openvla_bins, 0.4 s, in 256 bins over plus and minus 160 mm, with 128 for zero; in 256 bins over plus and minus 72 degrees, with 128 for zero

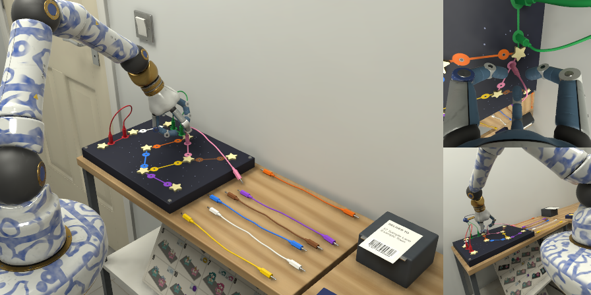R -106 -47 1532, 47 72 51, 88 -43 -22, 33, tips 0 -25 134, 20 12 132, -21 12 132. Base. Camera 788, -2 -87 -50

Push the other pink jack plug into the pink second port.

126 105 101 112 101 118 71 128 128 127 127 128 129 128 127 129 128 128 128
